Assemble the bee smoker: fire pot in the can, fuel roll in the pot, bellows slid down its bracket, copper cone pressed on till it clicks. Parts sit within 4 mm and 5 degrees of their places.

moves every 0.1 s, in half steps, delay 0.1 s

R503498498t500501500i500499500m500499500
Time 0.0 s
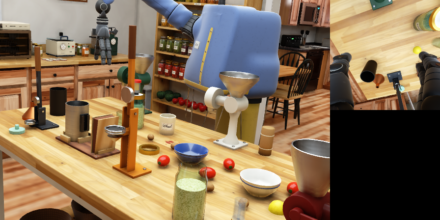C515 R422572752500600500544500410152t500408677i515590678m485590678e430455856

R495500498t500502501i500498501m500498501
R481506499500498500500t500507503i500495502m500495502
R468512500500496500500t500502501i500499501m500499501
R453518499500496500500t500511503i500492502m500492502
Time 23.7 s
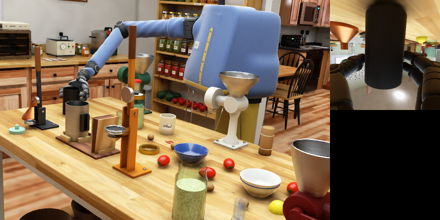C515 R384627753497526403600500497082t500445676i515550678m485550678e431542917

R502506499
R503506501
R503504501
R502496499
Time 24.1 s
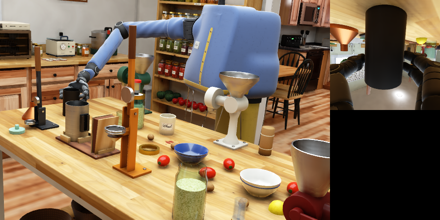C515 R384628753497526403600500497082t500445676i515550678m485550678e431543917

R503496501
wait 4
Rt500516499i500487499m500486499
Rt500505500i500496500m500495500
Rt500499500i500501500m500501500
Rt500498500i500502500m500502500
Rt500497500i500503500m500503500
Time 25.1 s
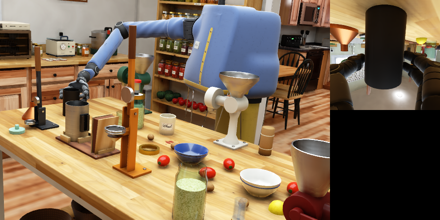C515 R384628753497526404600500497087t500442677i515552678m485552678e431543917

Rt500496500i500504500m500504500
Rt500489500i500513500m500513500
Rt500492500
Rt500496500m500508500
hold
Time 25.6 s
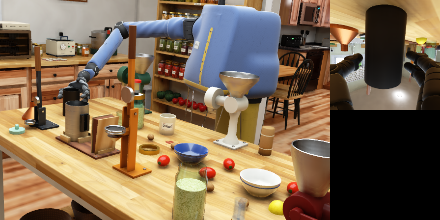C515 R384628753497526404600500497107t500433677i515563678m485563678e431543917

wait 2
R503496501
R503492514
R504488532
R505482557
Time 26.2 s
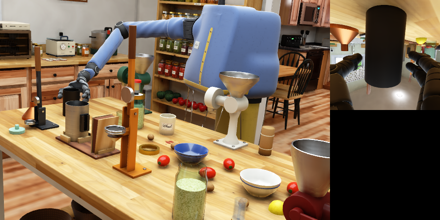C515 R384627756497526404600500496108t500434677i515564678m485564678e433542921

R506476572502500499500
R507470565512500500500
R505466541522498499500
R503466510531498498500e501444506
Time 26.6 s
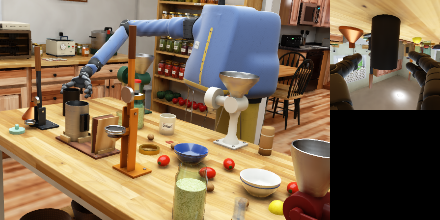C515 R385622770496531405600500496108t500434677i515564678m485564678e441536932

R502468487538500499500
R501468474540498498500
R501470474540498498500
R501472474541500500500
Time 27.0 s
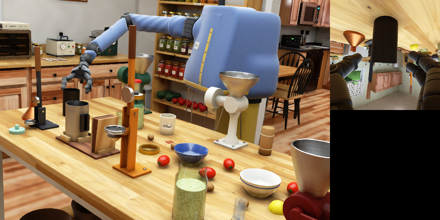C515 R385616767497557418600500497108t500434677i515564678m485564678e437523926

R501472474541500500500
R502472471540500498500
R501472469542500497500
R501472469543500499500
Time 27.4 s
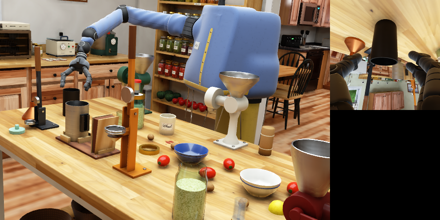C515 R385612763498576435600500496108t500434677i515564678m485564678e428510911

R501472469541500500500e457418391
R502472471540500498500
R500472472541500500500
R503476473541500500500
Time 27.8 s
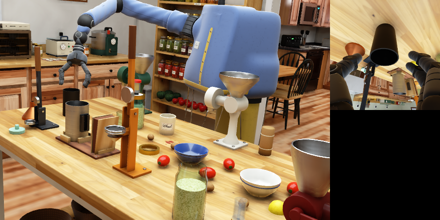C515 R384607758499591459600500496108t500434677i515564678m485564678e420493887

R502474471540500498500
R502476471540500498500
R503478473537500500500e493444362
R504482479528500500500
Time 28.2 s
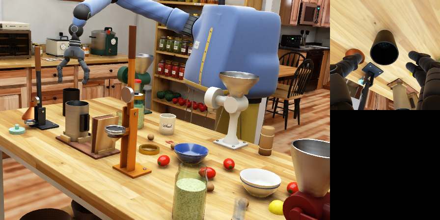C515 R384603753500599486600500496108t500434677i515564678m485564678e418480860

R503484485519500501500
R502492492512500500500
R502496496507500501500
R503496498504500500500
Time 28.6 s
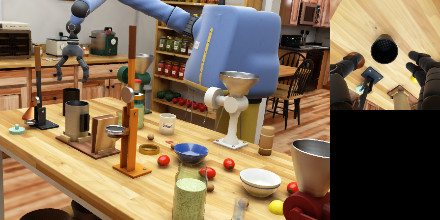C515 R384601751500600498600500496108t500434677i515564678m485564678e418476849

R504496495504500500500
hold
R502496496
hold
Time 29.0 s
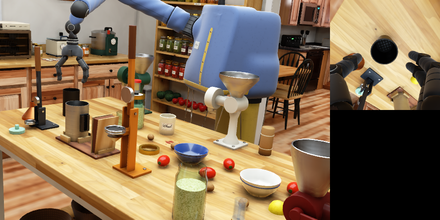C515 R384600751500600500600500496108t500434677i515564678m485564678e418476847

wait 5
R502498499
hold
hold
hold
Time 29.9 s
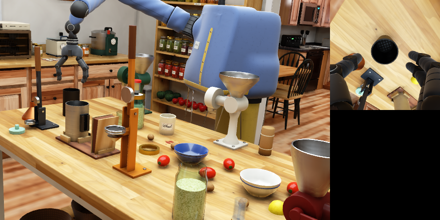C515 R384600751500600500600500496108t500434677i515564678m485564678e418476847

R503514498t500501500i500499500m500499500
R502534499t500503500i500497500m500498500
R500550500t500506500i500496500m500497500
R501554497t500503500i500497500
